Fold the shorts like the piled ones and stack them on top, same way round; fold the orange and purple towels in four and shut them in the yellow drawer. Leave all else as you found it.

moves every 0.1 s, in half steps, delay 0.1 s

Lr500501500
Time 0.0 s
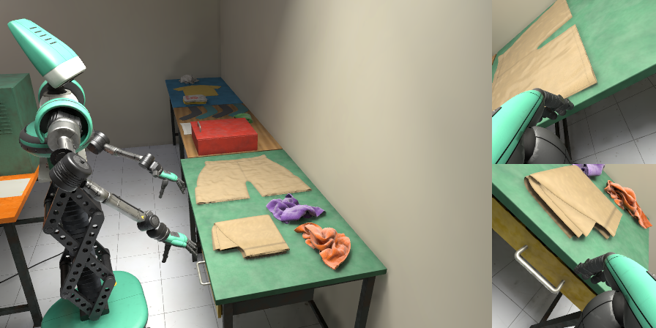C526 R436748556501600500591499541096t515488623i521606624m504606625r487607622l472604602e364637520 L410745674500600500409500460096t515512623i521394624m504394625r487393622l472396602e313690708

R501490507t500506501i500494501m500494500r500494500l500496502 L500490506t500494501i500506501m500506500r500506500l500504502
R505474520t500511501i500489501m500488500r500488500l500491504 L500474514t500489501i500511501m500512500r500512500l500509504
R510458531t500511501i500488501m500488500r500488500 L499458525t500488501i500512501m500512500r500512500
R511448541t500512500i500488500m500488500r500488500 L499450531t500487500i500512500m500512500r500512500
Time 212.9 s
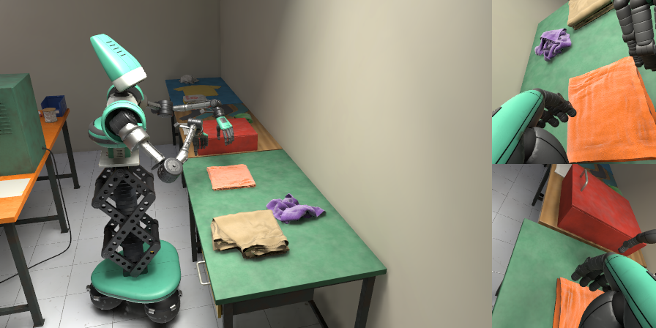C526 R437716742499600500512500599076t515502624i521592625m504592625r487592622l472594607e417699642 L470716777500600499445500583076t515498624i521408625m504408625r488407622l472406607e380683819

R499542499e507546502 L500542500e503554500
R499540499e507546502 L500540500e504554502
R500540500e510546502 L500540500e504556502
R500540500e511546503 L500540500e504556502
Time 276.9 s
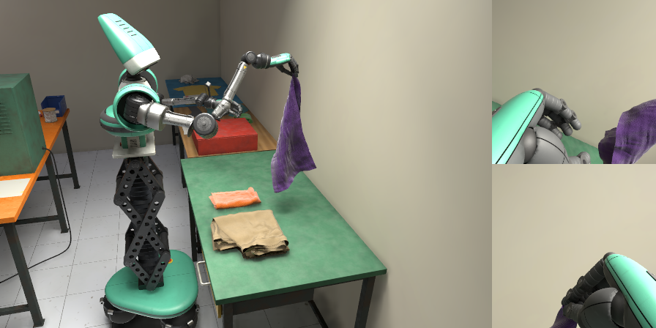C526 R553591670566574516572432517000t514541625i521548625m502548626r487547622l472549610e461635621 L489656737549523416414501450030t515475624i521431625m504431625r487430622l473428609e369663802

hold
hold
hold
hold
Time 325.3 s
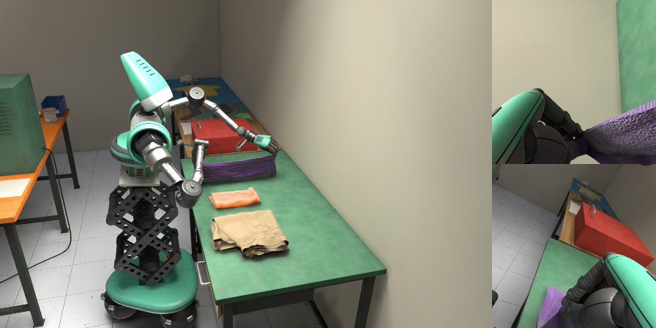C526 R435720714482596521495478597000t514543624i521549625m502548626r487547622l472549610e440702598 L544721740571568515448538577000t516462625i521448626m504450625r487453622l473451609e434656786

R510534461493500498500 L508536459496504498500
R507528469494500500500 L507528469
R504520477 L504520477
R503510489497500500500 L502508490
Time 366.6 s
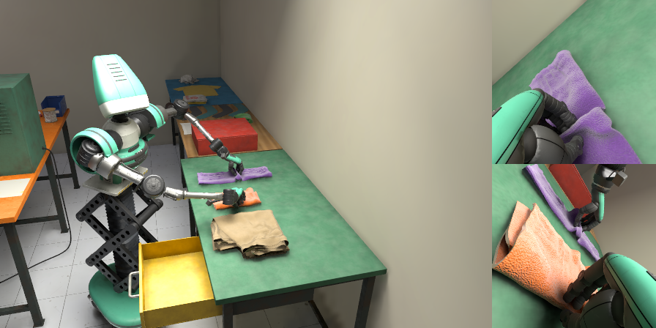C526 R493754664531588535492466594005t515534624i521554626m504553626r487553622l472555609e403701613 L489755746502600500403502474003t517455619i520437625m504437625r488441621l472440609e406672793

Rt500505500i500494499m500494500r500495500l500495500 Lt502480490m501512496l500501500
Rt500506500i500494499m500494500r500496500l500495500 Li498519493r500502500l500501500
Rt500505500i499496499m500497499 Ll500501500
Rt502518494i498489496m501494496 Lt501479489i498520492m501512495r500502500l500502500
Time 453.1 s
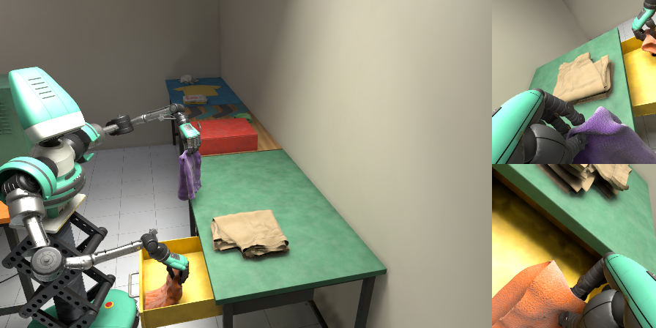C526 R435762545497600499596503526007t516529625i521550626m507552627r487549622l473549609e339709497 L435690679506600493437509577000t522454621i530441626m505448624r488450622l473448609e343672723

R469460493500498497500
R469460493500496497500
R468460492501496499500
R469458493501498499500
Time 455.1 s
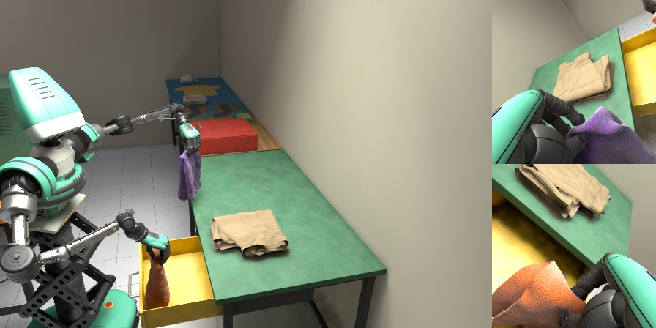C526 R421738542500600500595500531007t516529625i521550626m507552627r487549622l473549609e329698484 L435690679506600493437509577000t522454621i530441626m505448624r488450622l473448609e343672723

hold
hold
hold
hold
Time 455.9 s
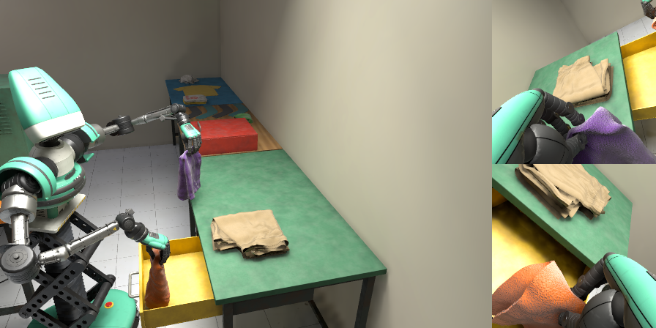C526 R421738542500600500595500531007t516529625i521550626m507552627r487549622l473549609e329698484 L436689677504599488438513578000t522454621i530441626m505448624r488450622l473448609e345673722

L515496481476510506500
L516496479477510508500
L516496479479508506500
L515496481479508504500
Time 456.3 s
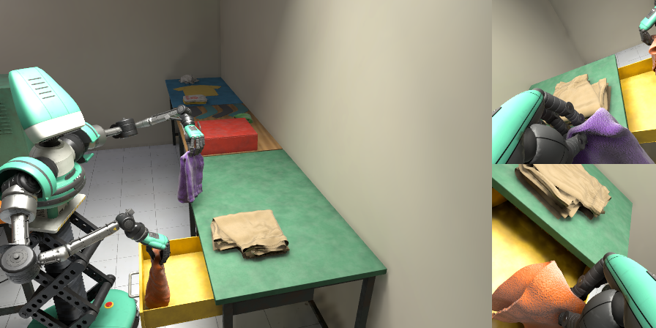C526 R421738542500600500595500531007t516529625i521550626m507552627r487549622l473549609e329698484 L439689672498596471443523579000t522454621i530441626m505448624r488450622l473448609e351676718

L512498483481506504500
L509498489487504504500
hold
hold
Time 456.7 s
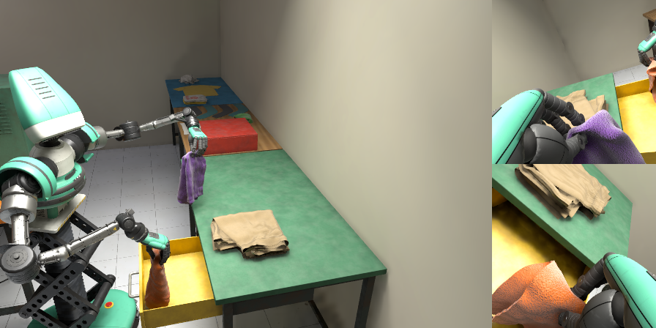C526 R421739542500600500595500531007t516529625i521550626m507552627r487549622l473549609e329698484 L441688669494592460445530578000t522454621i530441626m505448624r488450622l473448609e354678716

hold
hold
hold
hold
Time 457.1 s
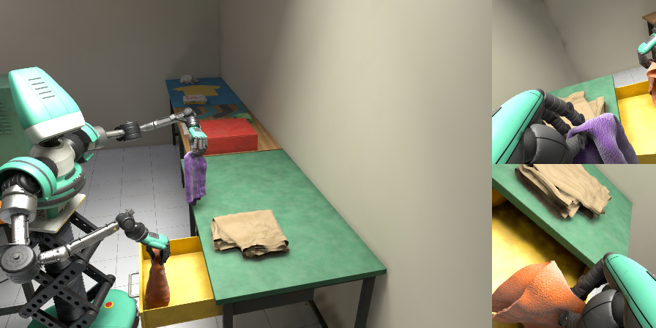C526 R421738542500600500595500531007t516529625i521550626m507552627r487549622l473549609e329698484 L441688669495592460445530578000t522454621i530441626m505448624r488450622l473448609e354678716

hold
hold
hold
hold
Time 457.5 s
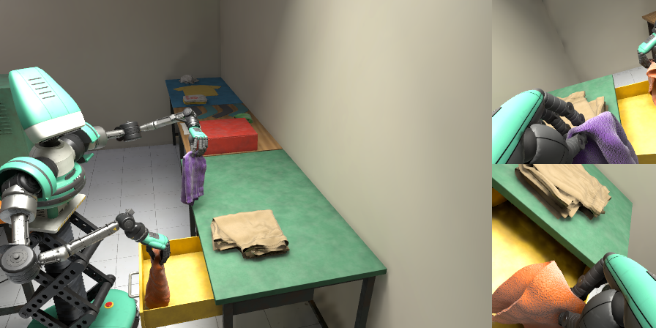C526 R421739542500600500595500531007t516529625i521550626m507552627r487549622l473549609e329698484 L441688669495592460445530578000t522454621i530441626m505448624r488450622l473448609e354678716

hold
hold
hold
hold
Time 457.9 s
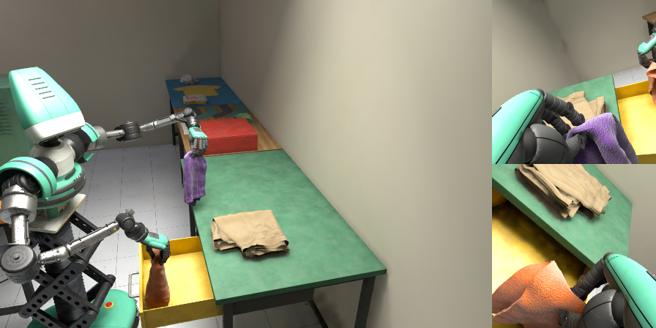C526 R421739542500600500595500531007t516529625i521550626m507552627r487549622l473549609e329698484 L441688669495592460445530578000t522454621i530441626m505448624r488450622l473448609e354678716

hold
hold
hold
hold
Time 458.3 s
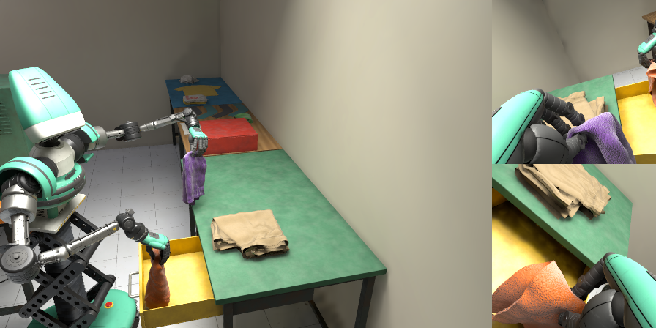C526 R421739542500600500595500531007t516529625i521550626m507552627r487549622l473549609e329698484 L441688669495592460445530578000t522454621i530441626m505448624r488450622l473448609e354678716

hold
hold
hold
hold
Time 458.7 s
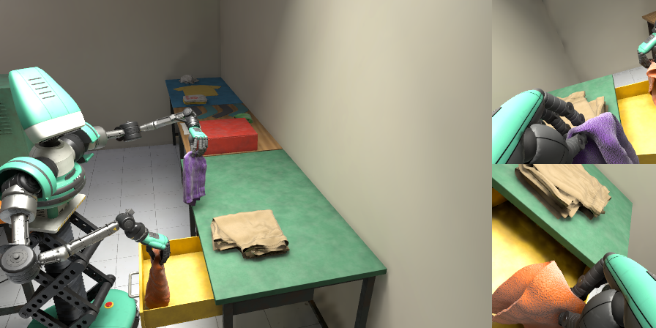C526 R421739542500600500595500531007t516529625i521550626m507552627r487549622l473549609e329698484 L441688669495592460445530578000t522454621i530441626m505448624r488450622l473448609e354678716

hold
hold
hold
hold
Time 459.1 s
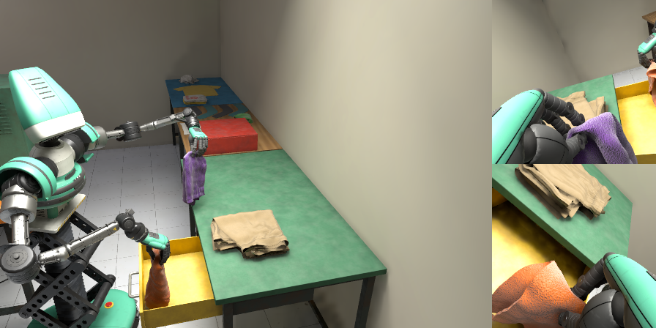C526 R421739542500600500595500531007t516529625i521550626m507552627r487549622l473549609e329698484 L441688669495592460445530578000t522454621i530441626m505448624r488450622l473448609e354678716

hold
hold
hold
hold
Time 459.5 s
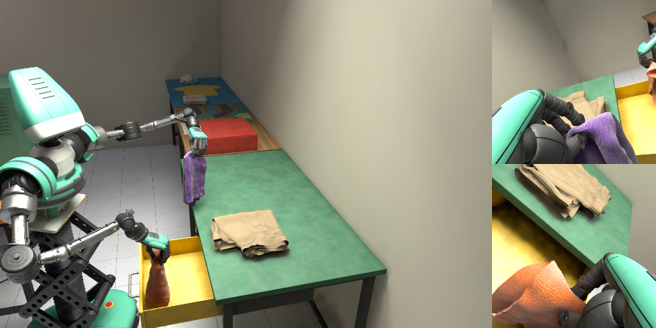C526 R421739542500600500595500531007t516529625i521550626m507552627r487549622l473549609e329698484 L441688669495592460445530578000t522454621i530441626m505448624r488450622l473448609e354678716

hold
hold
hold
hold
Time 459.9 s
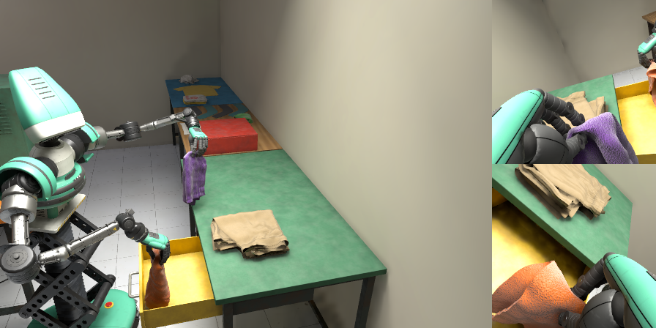C526 R421739542500600500595500531007t516529625i521550626m507552627r487549622l473549609e329698484 L441688669495592460445530578000t522454621i530441626m505448624r488450622l473448609e354678716

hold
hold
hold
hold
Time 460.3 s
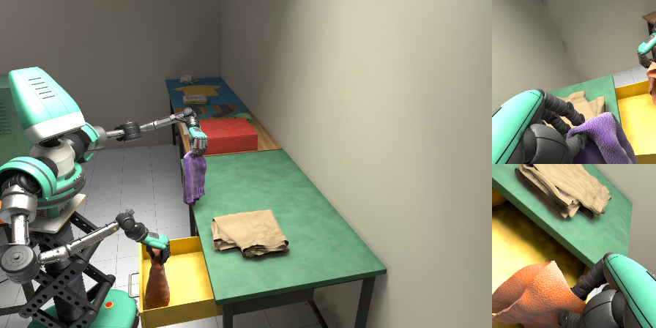C526 R421739542500600500595500531007t516529625i521550626m507552627r487549622l473549609e329698484 L441688669495592460445530578000t522454621i530441626m505448624r488450622l473448609e354678716

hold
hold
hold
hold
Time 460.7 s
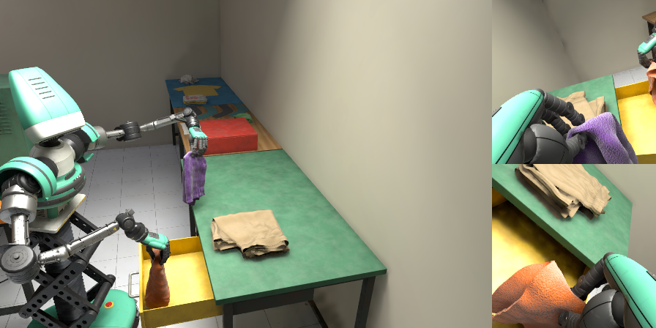C526 R421739542500600500595500531007t516529625i521550626m507552627r487549622l473549609e329698484 L441688669495592460445530578000t522454621i530441626m505448624r488450622l473448609e354678716

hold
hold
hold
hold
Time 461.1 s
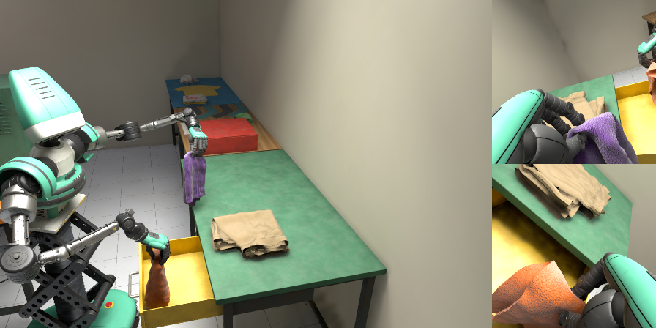C526 R421739542500600500595500531007t516529625i521550626m507552627r487549622l473549609e329698484 L441688669495592460445530578000t522454621i530441626m505448624r488450622l473448609e354678716

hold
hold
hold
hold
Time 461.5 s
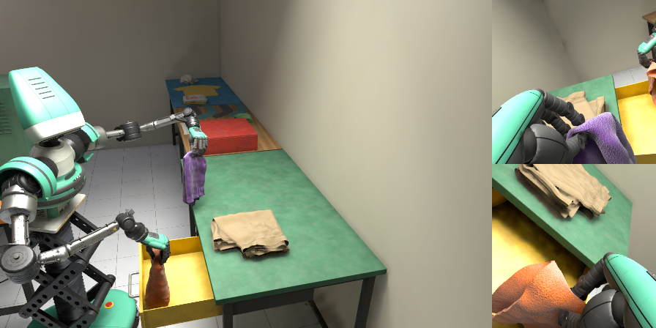C526 R421739542500600500595500531007t516529625i521550626m507552627r487549622l473549609e329698484 L441688669495592460445530578000t522454621i530441626m505448624r488450622l473448609e354678716

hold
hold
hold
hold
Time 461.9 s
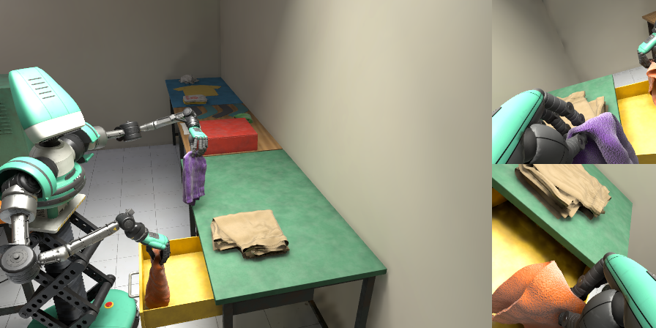C526 R421739542500600500595500531007t516529625i521550626m507552627r487549622l473549609e329698484 L441688669495592460445530578000t522454621i530441626m505448624r488450622l473448609e354678716

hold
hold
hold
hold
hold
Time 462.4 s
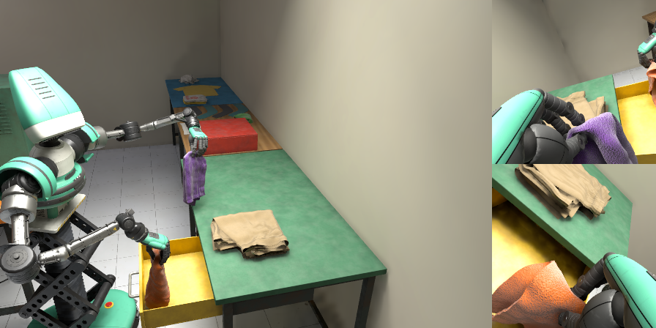C526 R421739542500600500595500531007t516529625i521550626m507552627r487549622l473549609e329698484 L441688669495592460445530578000t522454621i530441626m505448624r488450622l473448609e354678716

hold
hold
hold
R500480500500498503500
R500462500498498504500
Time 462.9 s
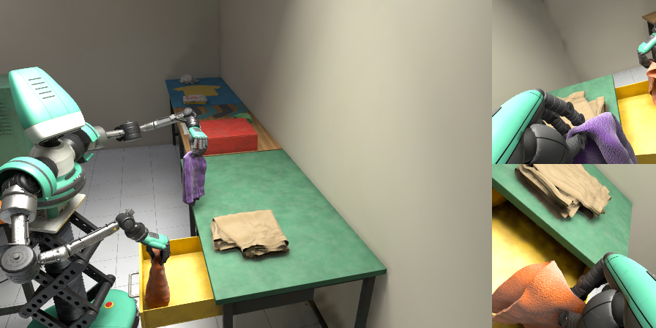C526 R421738542500600500595500531007t516529625i521550626m507552627r487549622l473549609e329698484 L441688669495592460445530578000t522454621i530441626m505448624r488450622l473448609e354678716

R496450498497498506500
R492448497498498507500
R490452495497498508500
R486462494495498510500
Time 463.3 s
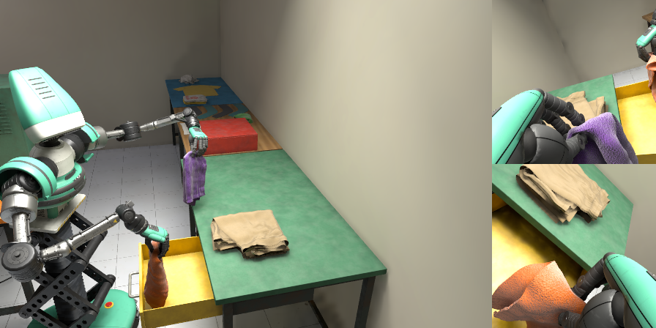C526 R420728541495600498595505532007t516529625i521550626m507552627r487549622l473549609e332695484 L441688669495592460445530578000t522454621i530441626m505448624r488450622l473448609e354678716

R475470491497496511500
R461476485497496511500
R450480481497498511500 L499498499
R445484480495498513500
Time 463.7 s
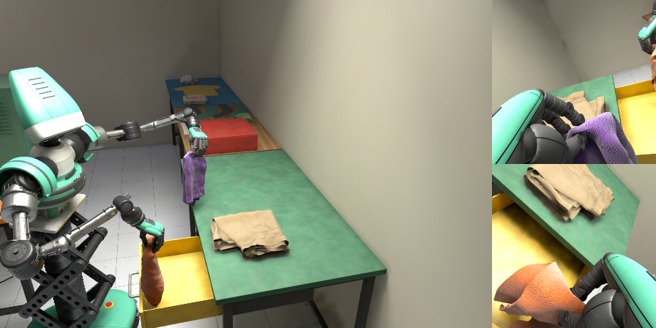C526 R413722539488599495593513534007t516529625i521550626m507551627r487549622l473549609e330691482 L442688669494592460445530578000t522454621i530441626m505448624r488450622l473448609e354678716

R443490480495496513500
R444496481497498511500
R444500481497498511500
R443504483497500508500
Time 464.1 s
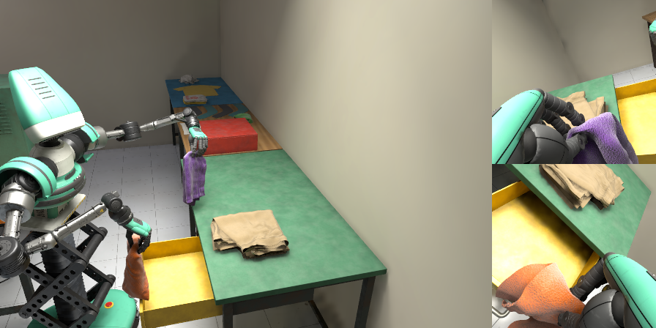C526 R401720535480598492591521535007t516529625i521550625m507551627r487548622l473549609e322684477 L441688669495592460445530578000t522454621i530441626m505448624r488450622l473448609e354678716

R443510483497500508500
R443514483498500510500
R450516484498500510500
R461518487497500508500
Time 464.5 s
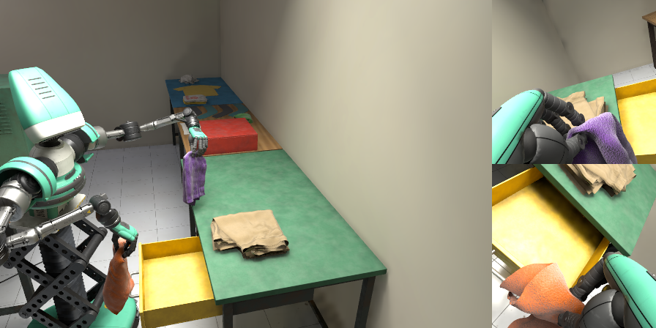C526 R388723531475596490590527535007t516529625i521550625m507551627r487548622l473549609e312671473 L441688669495592460445530578000t522454621i530441626m505448624r488450622l473448609e354678716

R472526491497502506500
R479532495498502504500
R483544497500502506500
R486554497498502504500
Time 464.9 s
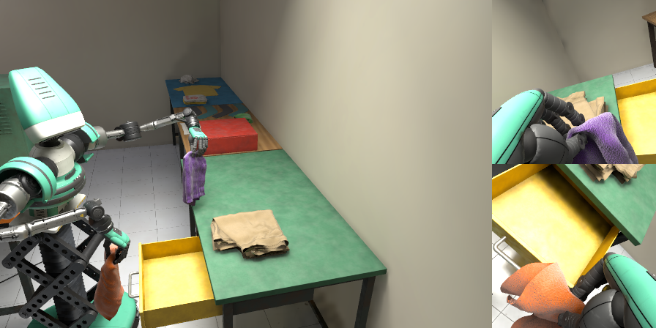C526 R382729529471595489589531534007t516529625i521550625m507551627r487548622l473549609e309667473 L441688669495592460445530578000t522454621i530441626m505448624r488450622l473448609e354678716

R490560498498504504500
R493560498
R499558499498504504500t504542481
R504556502
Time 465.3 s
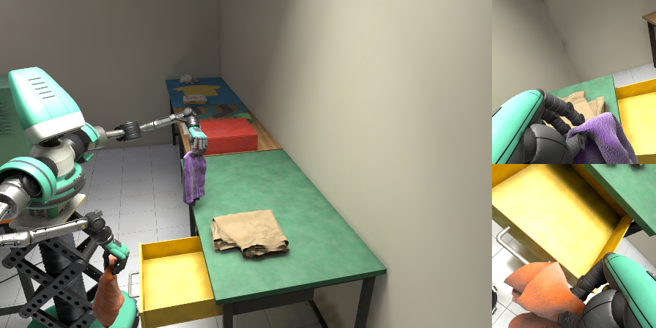C526 R380744528467594489589535531007t516529625i521549625m507551627r487548622l473549609e310673473 L441688669495592460445530578000t522454621i530441626m505448624r488450622l473448609e354678716

R513556505497504503500
R518554505497504503500
R522546506500504503500e524550513
R527538508500504503500
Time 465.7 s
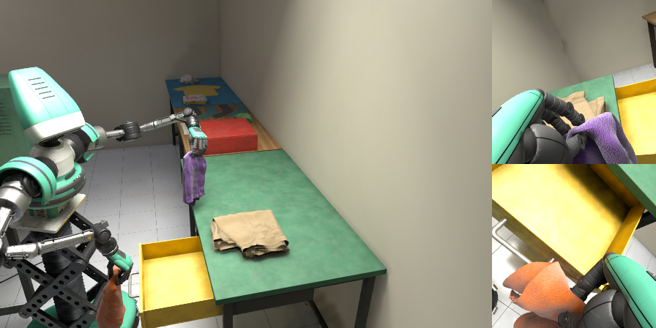C526 R383754529465593489589537528007t516529625i521549625m507551627r487548622l473549609e314684476 L441688669495592460445530578000t522454621i530441626m505448624r488450622l473448609e354678716

R534530510
R541524511497502503500
R548518513498504504500
R552514514498504504500
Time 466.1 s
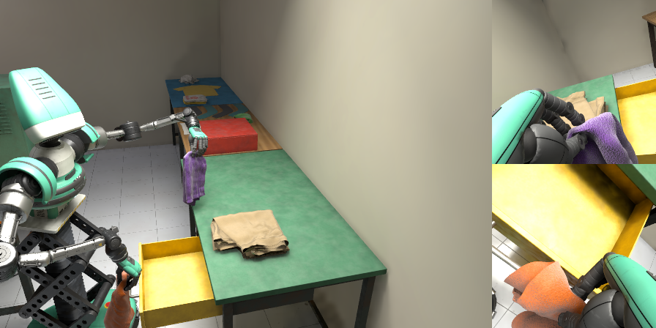C526 R392761532462592489588540525007t516529625i521549625m507551627r487548622l473549609e321695481 L441688669495592460445530578000t522454621i530441626m505448624r488450622l473448609e354678716

R545508513
R534502510
R517500506500502500500
hold
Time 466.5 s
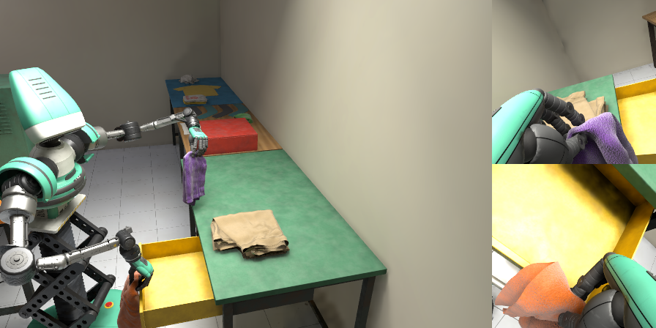C526 R400762534461591489588541524007t516529625i521549625m507551627r487548622l473549609e327701485 L441688669495592460445530578000t522454621i530441626m505448624r488450622l473448609e354678716

R500498500
hold
hold
hold
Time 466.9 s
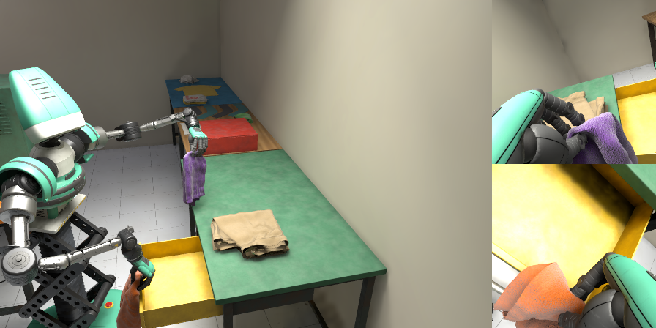C526 R400762534461591490588541524007t516529625i521549625m507551627r487548622l473549609e327701485 L441688669495592460445530578000t522454621i530441626m505448624r488450622l473448609e354678716

R499498499
hold
hold
hold
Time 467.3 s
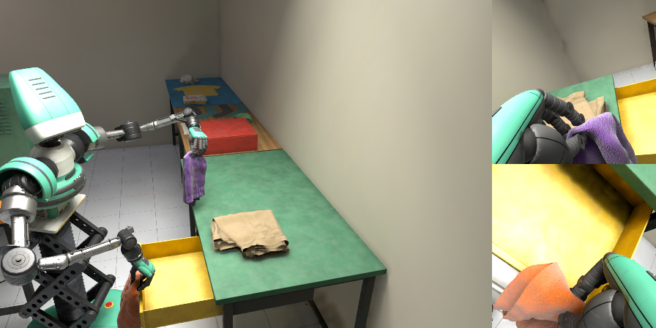C526 R400762534461591490588541524007t516529625i521549625m507551627r487548622l473549609e327701485 L441688669495592460445530578000t522454621i530441626m505448624r488450622l473448609e354678716

hold
hold
hold
hold
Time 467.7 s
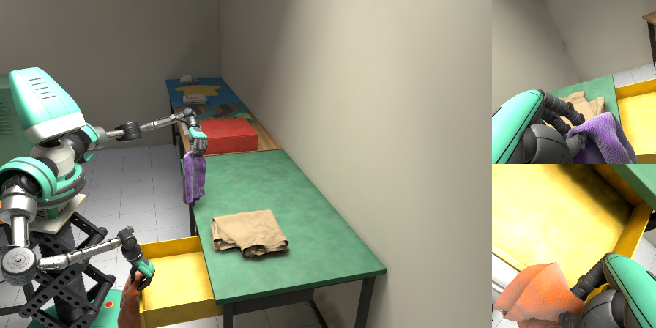C526 R400762534461591490588541524007t516529625i521549625m507551627r487548622l473549609e327701485 L441688669495592460445530578000t522454621i530441626m505448624r488450622l473448609e354678716

hold
hold
hold
hold
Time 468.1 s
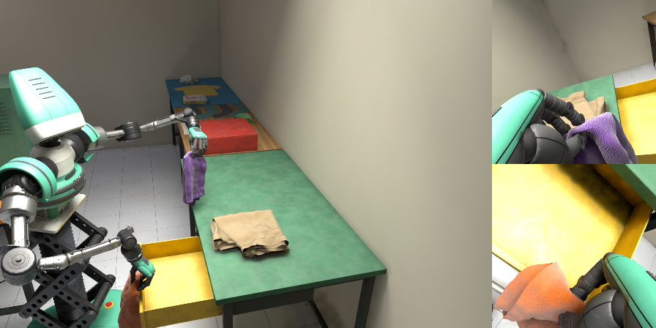C526 R400762534461591490588541524007t516529625i521549625m507551627r487548622l473549609e327701485 L441688669495592460445530578000t522454621i530441626m505448624r488450622l473448609e354678716

hold
hold
hold
hold
hold
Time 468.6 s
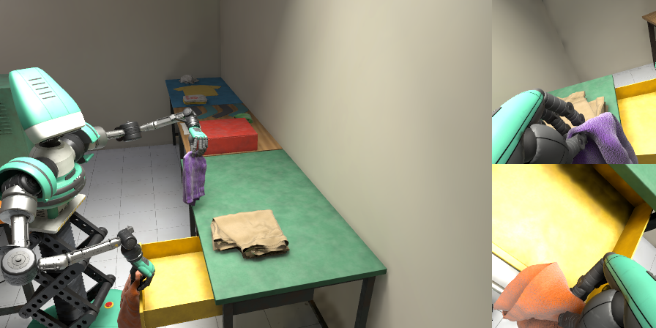C526 R400762534461591490588541524007t516529625i521549625m507551627r487548622l473549609e327701485 L441688669495592460445530578000t522454621i530441626m505448624r488450622l473448609e354678716

hold
R506500500
R513502502
R518504505
R522504506
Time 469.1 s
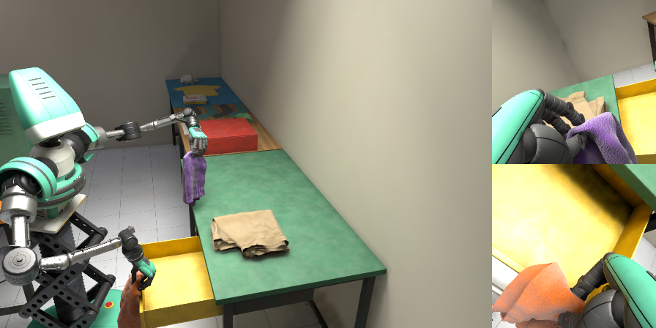C526 R402763534461591490588541524007t516529625i521549625m507551627r487548622l473549609e329702487 L441688669495592460445530578000t522454621i530441626m505448624r488450622l473448609e354678716

R522506509
R522508506
R521508505
R520508506
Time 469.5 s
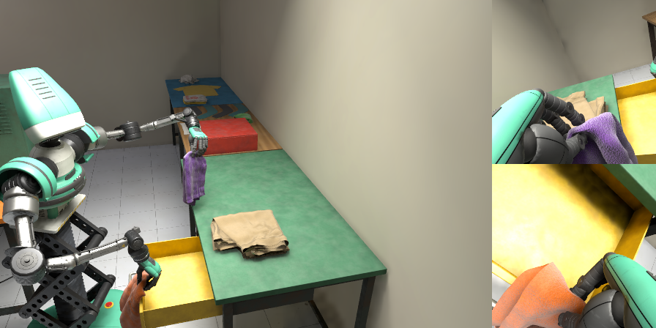C526 R407764536461591490588541524007t516529625i521549625m507551627r487548622l473549609e333705490 L441688669495592460445530578000t522454621i530441626m505448624r488450622l473448609e354678716

R520510506499500499500
R521510508500500497500
R520510506
R518512505500500497500
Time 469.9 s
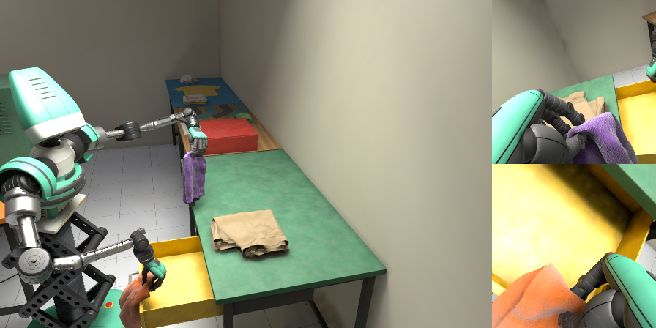C526 R411766537461592490588540524007t516529625i521549625m507551627r487548622l473549609e336707493 L441688669495592460445530578000t522454621i530441626m505448624r488450622l473448609e354678716

R518516505500500494500
R517516506
R513512505
R510508502
